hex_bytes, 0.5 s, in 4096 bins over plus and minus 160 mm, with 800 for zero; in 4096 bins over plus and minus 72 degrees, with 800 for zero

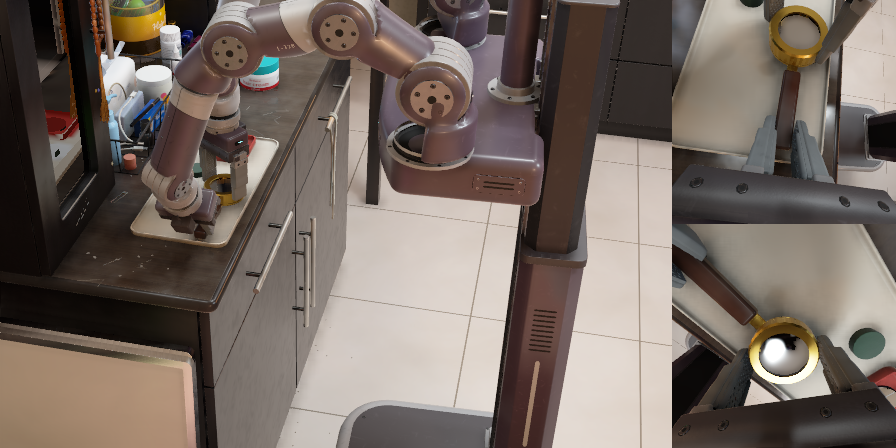R -189 1132 1738, 0 100 0, -70 0 71, 75. L -219 1137 1612, 14 81 57, 97 -1 -23, 21. Base. Camera 1164, 1 58 82, 100 -2 0

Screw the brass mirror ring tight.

8088057FD7FE7FC6B30BC800800800800800800FFF800800800
